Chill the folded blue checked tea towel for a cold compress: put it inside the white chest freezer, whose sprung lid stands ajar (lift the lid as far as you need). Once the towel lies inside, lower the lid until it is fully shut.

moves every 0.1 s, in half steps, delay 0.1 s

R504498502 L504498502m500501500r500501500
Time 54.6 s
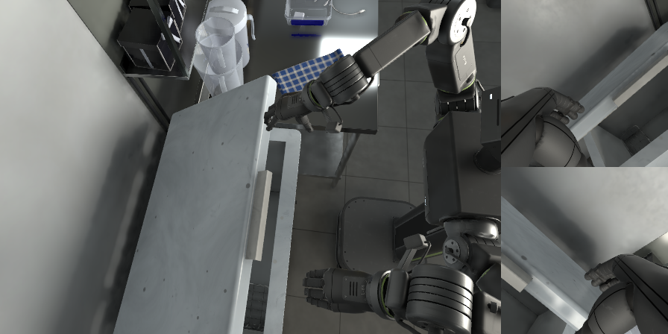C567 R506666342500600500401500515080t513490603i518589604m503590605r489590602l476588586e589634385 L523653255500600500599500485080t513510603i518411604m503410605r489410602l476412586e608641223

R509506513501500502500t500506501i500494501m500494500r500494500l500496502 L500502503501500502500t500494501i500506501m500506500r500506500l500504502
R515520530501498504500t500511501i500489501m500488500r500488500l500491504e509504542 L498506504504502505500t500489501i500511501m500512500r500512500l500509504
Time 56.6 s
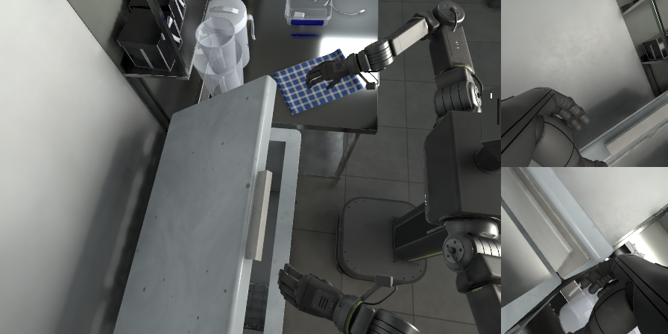C567 R536721411458590509410459487060t513503605i518575606m503576605r490576602l477577591e634704451 L507674260470586542587542475046t512490605i518432605m503431605r490431602l477429592e602669201

R549560595505492506500e607550459 L484528503514506514500
R540542571e576516469 L488520502512504511500
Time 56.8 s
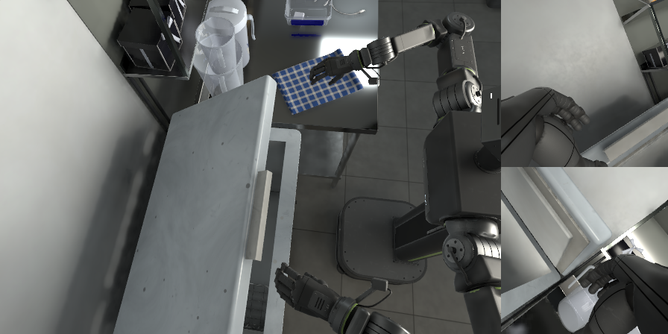C567 R541729422455589509411457483060t513503605i518575606m503576605r490576602l477577591e650715446 L505677261467581548584549476046t512490605i518432605m503431605r490431602l477429592e600677198

R528528552501496502500e551498480 L491514502506504508500
R524522540e538480486 L493510501505504506500
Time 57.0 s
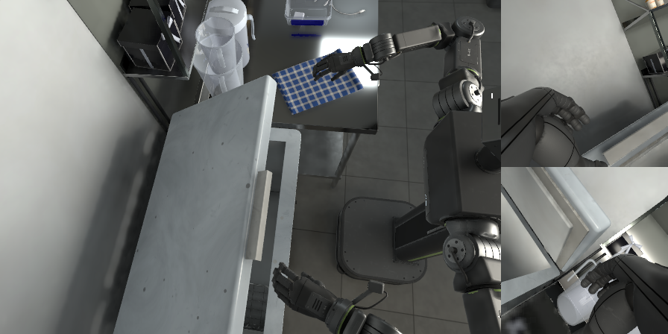C567 R543731426454588509412456482060t513503605i518575606m503576605r490576602l477577591e653715445 L504678261465579550583551476046t512490605i518432605m503431605r490431602l477429592e599679198

R520520536500498500500e533448493 L493510501505502506500
R521518537502498499500e529410497 L496510501507502505500
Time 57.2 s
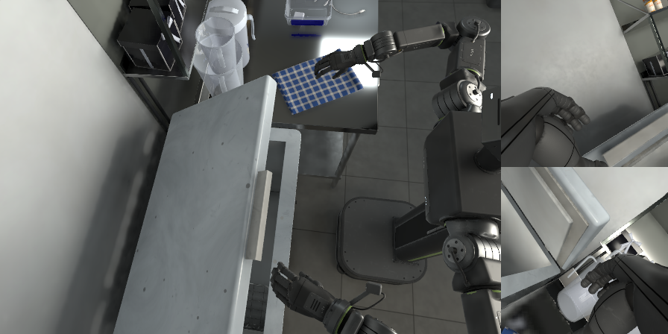C567 R545733430454588508412456482060t513503605i518575606m503576605r490576602l477577591e658712443 L503679261464578552581553476046t512490605i518432605m503431605r490431602l477429592e598682197

R521518534e519376497 L496510501507502505500e495518497
R522516532500496497500e503354495 L497508500505502503500e495518497
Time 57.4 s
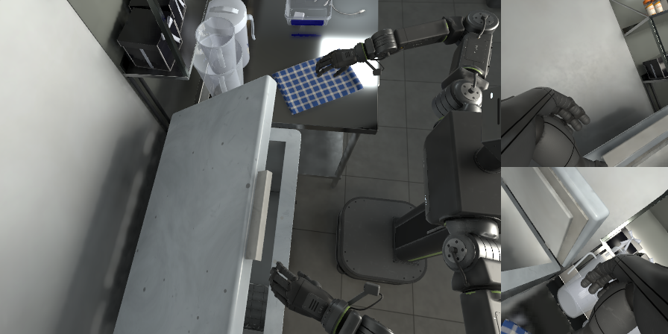C567 R547735433454588509412456481060t513503605i518575606m503576605r490576602l477577591e661703443 L502680261464576554580555476046t512490605i518432605m503431605r490431602l477429592e598684196

R522516532e485340489 L494508500504502505500e495518497
R519514531499496496500e459330480 L496508501504502505500e494520500
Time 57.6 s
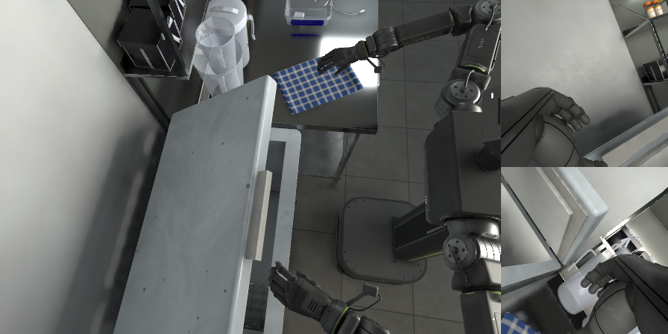C567 R548736436455589508412457480060t513503605i518575606m503576605r490576602l477577591e660690442 L502681261463575555579556477046t512490605i518432605m503431605r490431602l477429592e597685196

R517516530 L494508500504502505500e495522497
R515516527499496496500e424358475 L496508501505502503500e493522498
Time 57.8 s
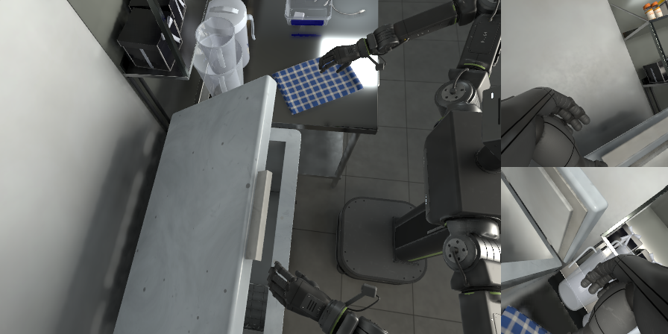C567 R550737439455589508412458480060t513503605i518575606m503576605r490576602l477577591e656676440 L501681262462574556578558477046t512490605i518432605m503431605r490431602l477429592e597687196

R516516525e429398479 L496508501507504505500e493522498
R523518536498494494500e436422481 L494510502507504505500e493524498
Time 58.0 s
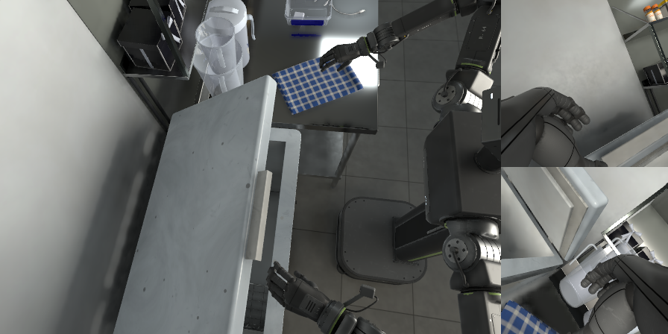C567 R551738441456590507412458479060t513503605i518575606m503576605r490576602l477577591e650666438 L501682262462573557578559477046t512490605i518432605m503431605r490431602l477429592e596689196

R539524561497494490500e428432480 L490516503511506509500
R557530588494492481500 L485524504513506512500
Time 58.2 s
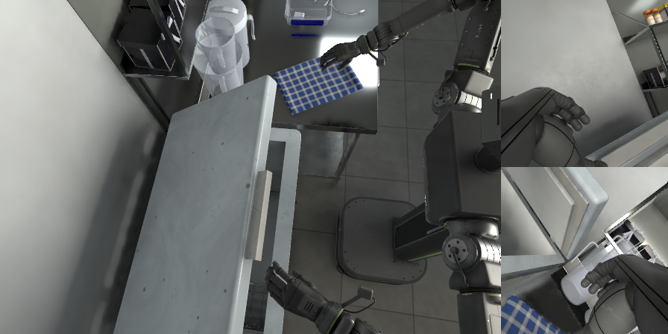C567 R553740445458590506411460478060t513503605i518575606m503576605r490576602l477577591e645660437 L500683262461570560576561478046t512490605i518432605m503431605r490431602l477429592e595691195

R567534603494490474500 L481530506516508515500
R572536607493488470500 L480532507517508514500
